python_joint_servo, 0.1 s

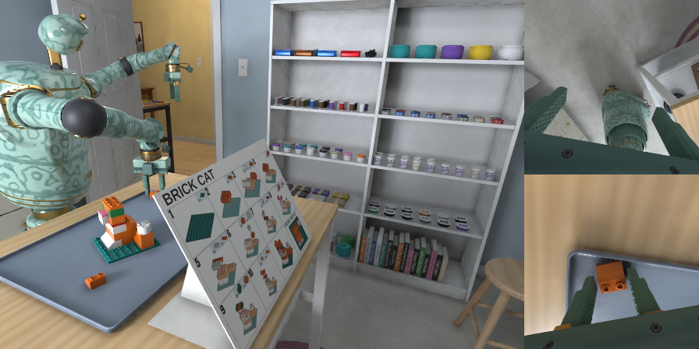R joints 108 51 -113 124 -123 86 -27, 423 -212 23, 0 0 -100, 97 -24 0, 40. L joints 139 61 -106 99 157 -130 98, 479 352 274, -1 0 -100, 23 -97 -1, 110. Torso joints 235. Base. Camera 568 -1284 462, 20 92 -34, 98 -20 2
right.servo_j([1.885, 0.886, -1.973, 2.160, -2.146, 1.500, -0.476])
right.gripper.move(0.040)
left.servo_j([2.422, 1.067, -1.853, 1.736, 2.734, -2.268, 1.714])
left.gripper.move(0.110)
torso.move(0.235)
base.move(0.000, 0.000, 0.000)

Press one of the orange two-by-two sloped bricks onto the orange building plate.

right.servo_j([1.885, 0.886, -1.973, 2.158, -2.145, 1.500, -0.478])
right.gripper.move(0.000)
